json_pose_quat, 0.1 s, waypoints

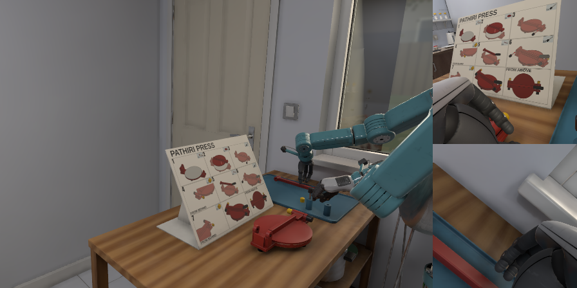R 538 -381 41, 9 0 -100, -12 -99 -1, 25, tips 15 27 124, 21 67 125, 4 66 125. L 379 -84 86, 50 -28 -82, -68 -71 -18, 5, tips 15 -33 124, 16 -62 126, 6 -44 74. Base. Camera 125 905 466, 57 -80 -21, -81 -59 4
{"right": {"position": [0.538, -0.381, 0.041], "rotation": [0.002, -0.997, 0.058, -0.044], "gripper": 0.025, "thumb": [0.015, 0.027, 0.124], "index": [0.021, 0.067, 0.125], "middle": [0.004, 0.066, 0.125]}, "left": {"position": [0.379, -0.084, 0.086], "rotation": [0.029, 0.875, -0.379, 0.300], "gripper": 0.005, "thumb": [0.015, -0.033, 0.124], "index": [0.016, -0.062, 0.126], "middle": [0.006, -0.044, 0.074]}, "base": [0.000, 0.000, 0.000]}

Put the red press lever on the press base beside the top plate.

{"right": {"position": [0.539, -0.380, 0.023], "rotation": [-0.003, -0.997, 0.055, -0.045], "gripper": 0.024, "thumb": [0.015, 0.028, 0.124]}, "left": {"rotation": [0.030, 0.876, -0.381, 0.296]}}
